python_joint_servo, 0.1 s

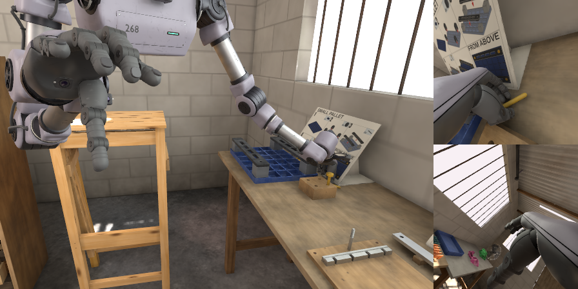R joints -15 10 136 0 -29 0, 484 -289 425, 83 -6 -56, 56 16 81, 96, tips 15 -12 123, 26 105 124, 5 106 125, -16 106 122, -40 102 103. L joints 11 26 45 -13 -60 106, 369 636 17, 6 1 -100, 22 -97 0, 21, tips 15 -29 124, 22 -65 125, 5 -65 125, -11 -41 66, -27 -38 60. Torso joints 643. Base. Camera 722 -386 482, -68 67 -31, 69 72 3
right.servo_j([-0.255, 0.173, 2.371, 0.003, -0.500, -0.001])
right.gripper.move(0.096)
right.move_thumb(0.015, -0.012, 0.123)
right.move_index(0.026, 0.105, 0.124)
right.move_middle(0.005, 0.106, 0.125)
right.move_ring(-0.016, 0.106, 0.122)
right.move_little(-0.040, 0.102, 0.103)
left.servo_j([0.187, 0.453, 0.794, -0.232, -1.045, 1.843])
left.gripper.move(0.021)
left.move_thumb(0.015, -0.029, 0.124)
left.move_index(0.022, -0.065, 0.125)
left.move_middle(0.005, -0.065, 0.125)
left.move_ring(-0.011, -0.041, 0.066)
left.move_little(-0.027, -0.038, 0.060)
torso.move(0.643)
base.move(0.000, 0.000, 0.000)

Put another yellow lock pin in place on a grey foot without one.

right.servo_j([-0.255, 0.176, 2.371, 0.002, -0.499, 0.002])
left.servo_j([0.200, 0.446, 0.757, -0.247, -1.021, 1.853])
left.move_thumb(0.015, -0.030, 0.124)
left.move_middle(0.005, -0.064, 0.125)
left.move_ring(-0.011, -0.040, 0.066)
